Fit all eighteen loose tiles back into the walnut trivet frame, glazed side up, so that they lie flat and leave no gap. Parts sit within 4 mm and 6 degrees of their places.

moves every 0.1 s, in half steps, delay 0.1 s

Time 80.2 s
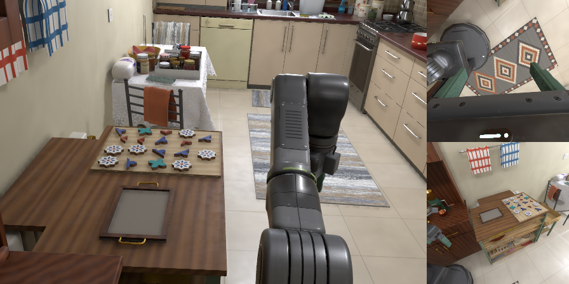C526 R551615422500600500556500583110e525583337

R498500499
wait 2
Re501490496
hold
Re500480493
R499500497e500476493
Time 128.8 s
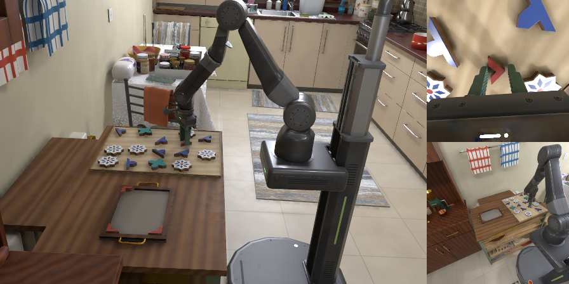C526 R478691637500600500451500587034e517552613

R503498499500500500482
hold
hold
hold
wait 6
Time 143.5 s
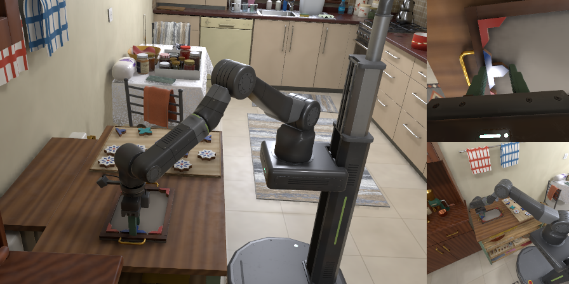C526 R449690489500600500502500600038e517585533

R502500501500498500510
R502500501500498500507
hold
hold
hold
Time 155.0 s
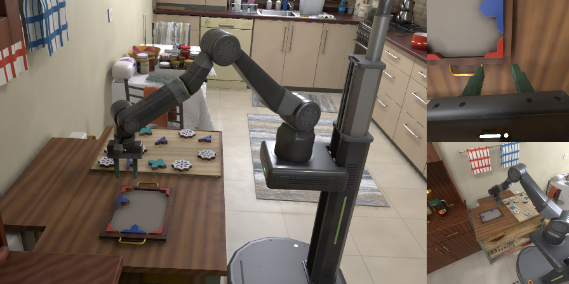C526 R432682554500600500400500494048e506568569

R495502609500494500500
R495506609500494500500
R495510602503494499500
R496516579503492499500
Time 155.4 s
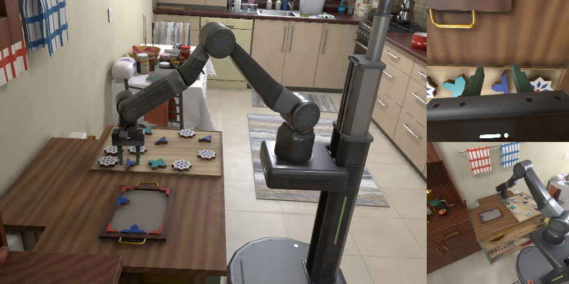C526 R431683577500600499401500489048e503567580

R498520554500492500500
R500512529
R502504511
hold
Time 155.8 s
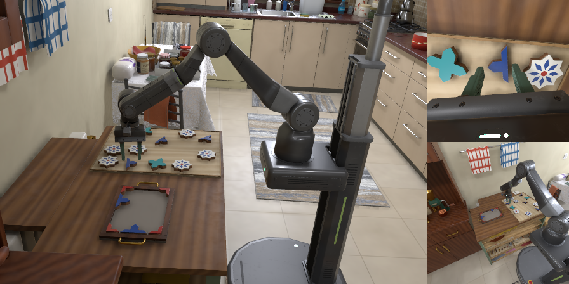C526 R430686587500600500401500485048e502569584

hold
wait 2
R501498498
hold
hold
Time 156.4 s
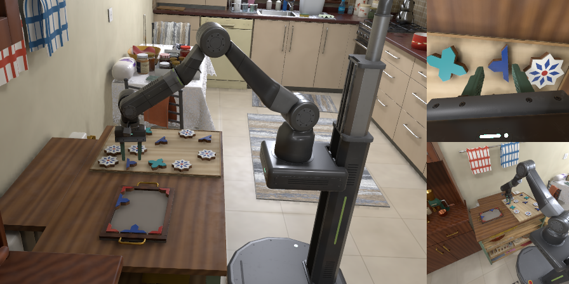C526 R430686587500600500401500485048e502569584

hold
R502506501
R503514499
R503518499
R502516501
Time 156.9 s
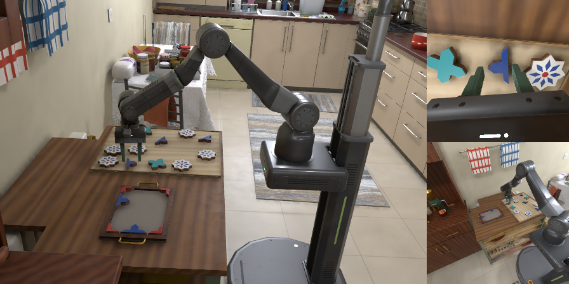C526 R430688587500600500401500485048e501570584

R502510501
R502506501
hold
hold
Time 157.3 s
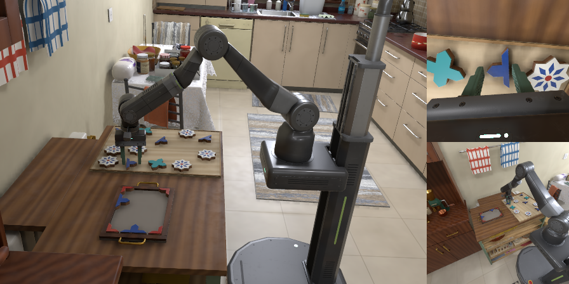C526 R430691587500600500401500485048e500571584

R502498501500500500482
hold
hold
hold
hold
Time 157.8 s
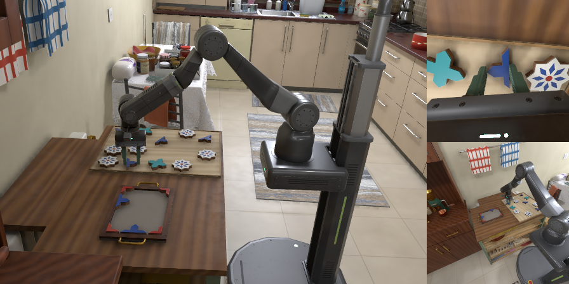C526 R430691587500600500401500485038e500571584

hold
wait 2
R503478499
R503462492
R505464460500502500500
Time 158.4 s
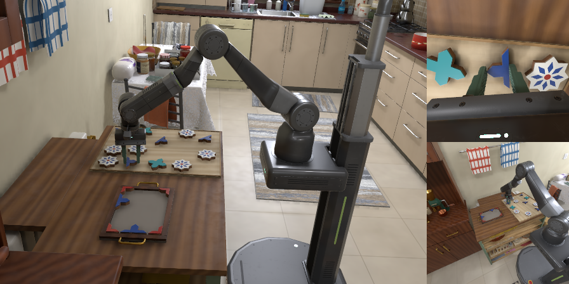C526 R430687586500600500401500485038e501569584

R505478424500506500500
R506488403
R508492397500504500500
R507494395500506500500
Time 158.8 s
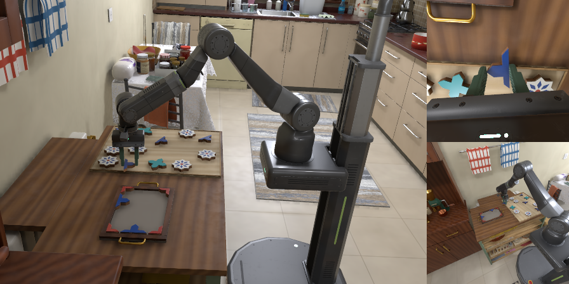C526 R431684567500600500401500488038e504568574

R507496395500506500500
R506496396499506502500
R508498397497504501500
R507498395498504499500
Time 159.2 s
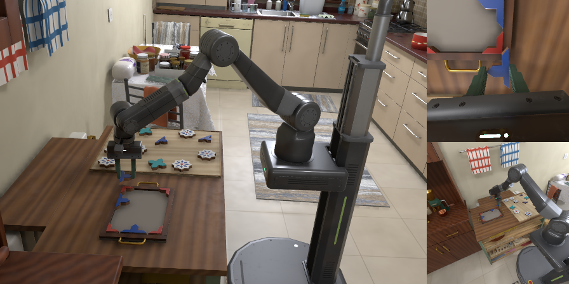C526 R432683544500600500400500493038e507572562

R507498395498506499500
R506500396499506502500
R508502397499504502500
R508502400500504500500
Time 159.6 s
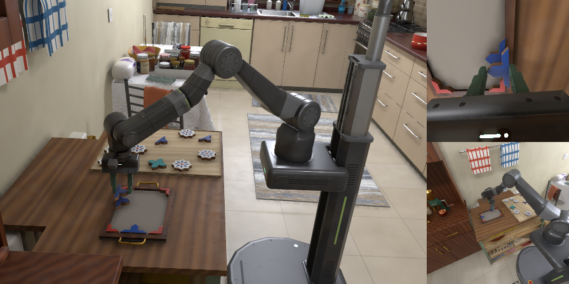C526 R433684521500600500400500497038e508578550

R507502409498506499500
R506504430498506499500
R503506452
R502504475499502502500
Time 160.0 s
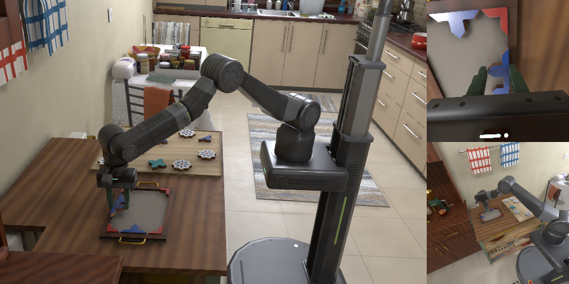C526 R434685505501600500400501500038e509585542

hold
hold
hold
hold
hold
